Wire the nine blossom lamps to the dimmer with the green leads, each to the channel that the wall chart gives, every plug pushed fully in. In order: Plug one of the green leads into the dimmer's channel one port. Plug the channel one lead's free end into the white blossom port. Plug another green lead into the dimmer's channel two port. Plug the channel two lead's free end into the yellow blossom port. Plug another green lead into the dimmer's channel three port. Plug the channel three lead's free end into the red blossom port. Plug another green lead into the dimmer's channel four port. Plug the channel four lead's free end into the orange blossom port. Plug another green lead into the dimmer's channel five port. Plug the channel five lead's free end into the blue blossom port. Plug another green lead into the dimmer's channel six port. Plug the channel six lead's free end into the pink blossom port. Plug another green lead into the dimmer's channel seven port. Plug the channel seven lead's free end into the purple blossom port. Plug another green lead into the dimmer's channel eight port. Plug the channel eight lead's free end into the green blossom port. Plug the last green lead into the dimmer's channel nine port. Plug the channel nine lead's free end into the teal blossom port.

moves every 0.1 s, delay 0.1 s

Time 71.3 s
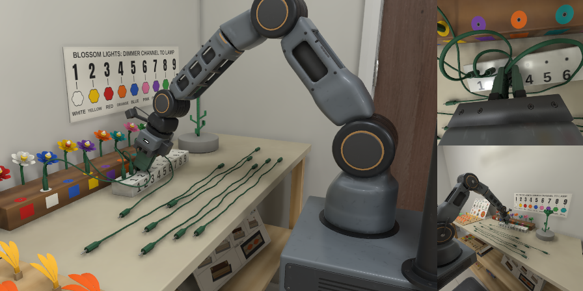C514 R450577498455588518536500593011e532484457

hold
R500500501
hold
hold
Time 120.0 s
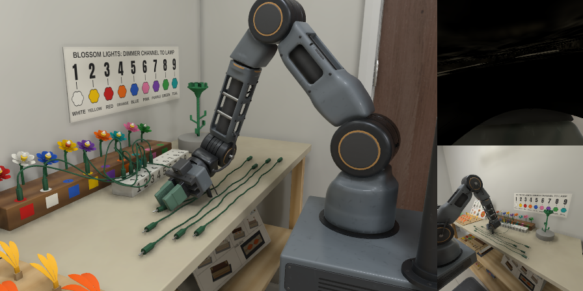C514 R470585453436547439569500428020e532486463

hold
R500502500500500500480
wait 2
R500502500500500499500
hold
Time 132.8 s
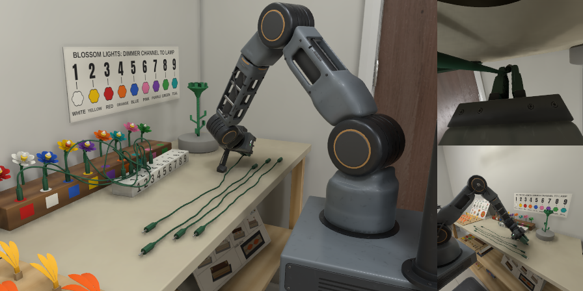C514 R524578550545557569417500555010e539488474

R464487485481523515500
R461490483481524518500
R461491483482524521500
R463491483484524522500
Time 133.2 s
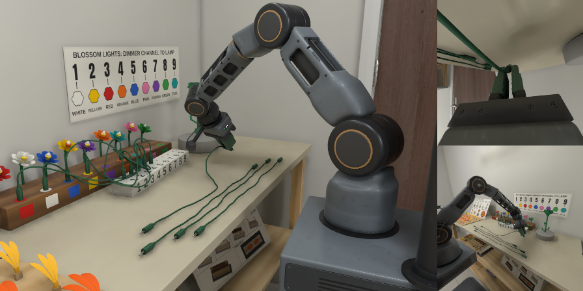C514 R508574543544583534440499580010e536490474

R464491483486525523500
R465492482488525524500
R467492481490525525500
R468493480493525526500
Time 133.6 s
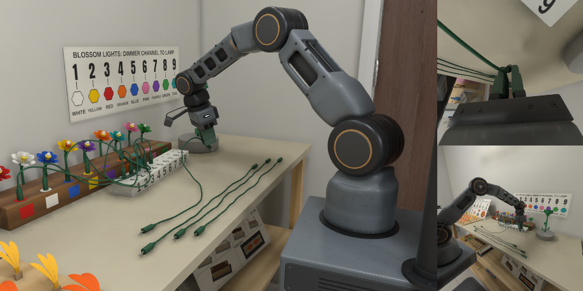C514 R493570535519598506473499596010e536490475

R468493480495525526500
R468494478497525527500
R469495478500525527500
R468497478503525526500
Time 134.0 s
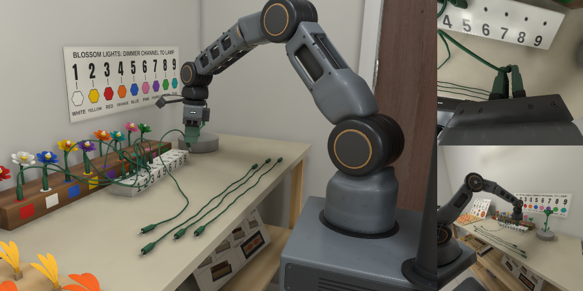C514 R479568526481598502509499600010e541484469

R466500480504524524500
R465506489504518518500
R467511498503511511500
R476511502502505505500
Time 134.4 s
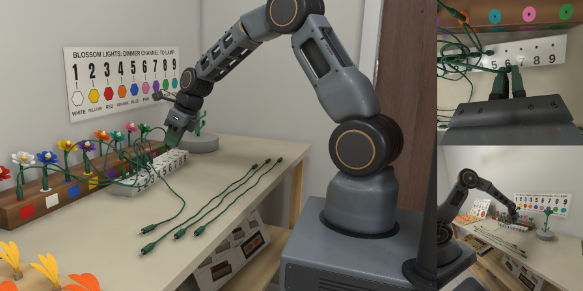C514 R464569521458589516534500594010e539483465

R486507502501502502500
R494503502
R497502502
hold
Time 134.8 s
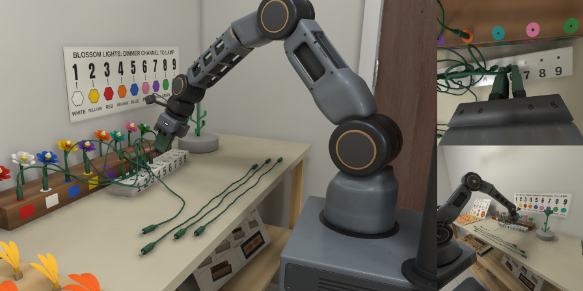C514 R460571522456588517536500593010e537485466

hold
hold
hold
hold
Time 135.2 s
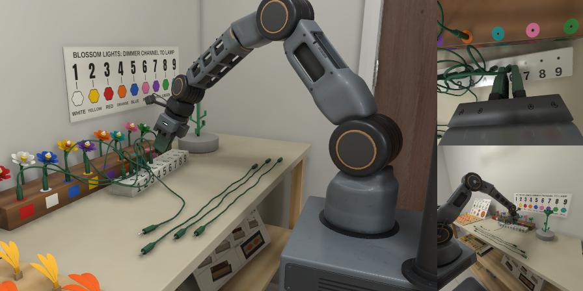C514 R460571522456588517536500593010e537485466

hold
hold
R500501500
R500504500
R500506499500500501500
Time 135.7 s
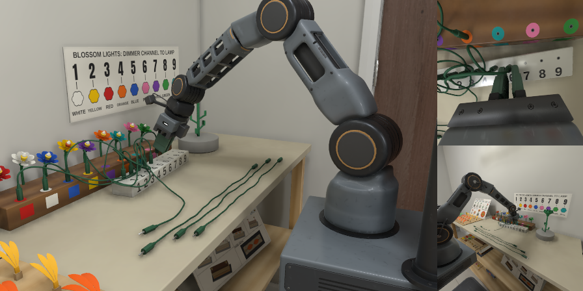C514 R460572522456588517536500593010e537485467

R500506499
R500505500
R500505500
R500506500
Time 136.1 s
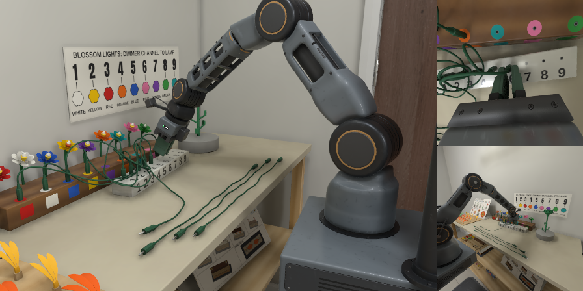C514 R460574522455588517536500593010e536486467

R501507500
R501507500
R501507500
R501508500
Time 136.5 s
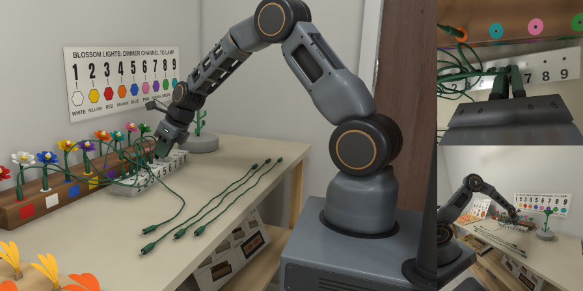C514 R460576522455587518536500593010e535486468

R501510500
R501509500
hold
hold
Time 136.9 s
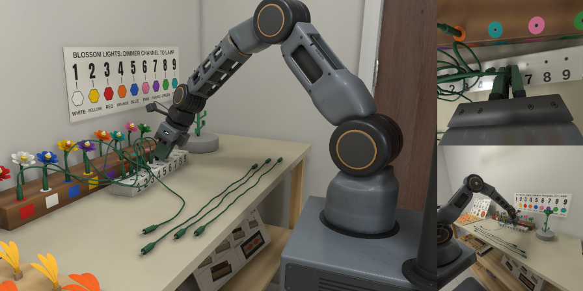C514 R460577522454587518536500593010e535487468

R500503500
R500501500499500498514
R500500500499500498510
hold
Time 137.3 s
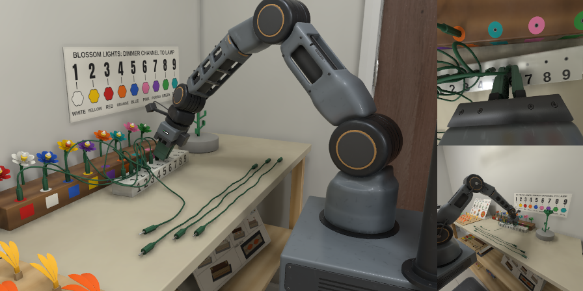C514 R460577522455588517536500593010e535487468

hold
hold
hold
hold
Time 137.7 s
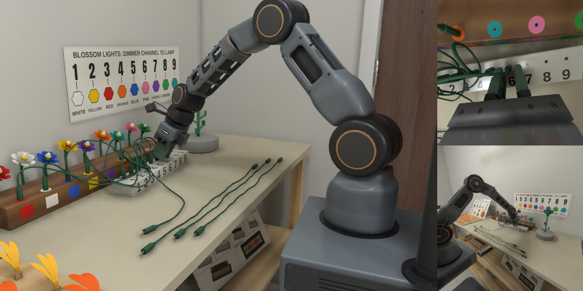C514 R460577522456588517536500593020e535487468

hold
R503494499
R505485497
R508471494500502498500
R509458490499505496500
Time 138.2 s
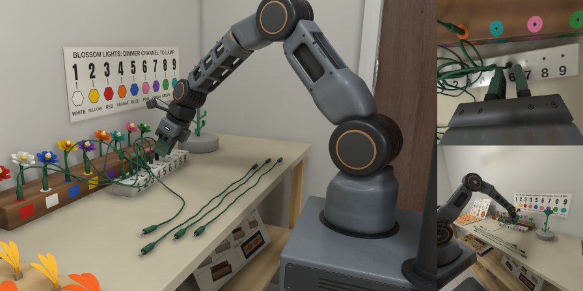C514 R462571521457589517537500593020e538483465

R509447483497509494500
R508442478495512491500
R507445471492517487500
R506452464489522484500
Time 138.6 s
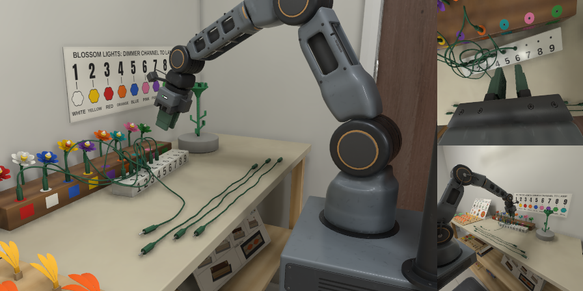C514 R466548512472594517553500585020e545476456

R505469458486525482500
R505484455483527482500
R504499453481528484500
R504510453480528486500
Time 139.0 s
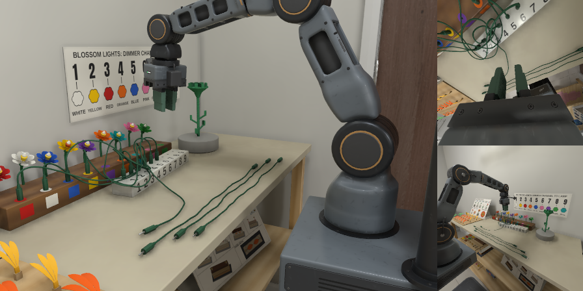C514 R468539493499600500582501557020e541477453

R504517455479528488500
R504522456478527490500
R504525457477527493500
R503528458477527496500
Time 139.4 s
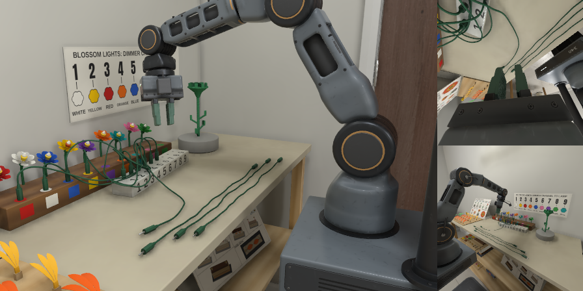C514 R470548474507594468598500520020e538479453

R504530460477527498500
R504531461477527500500
R504531462477527503500
R505530463478527505500
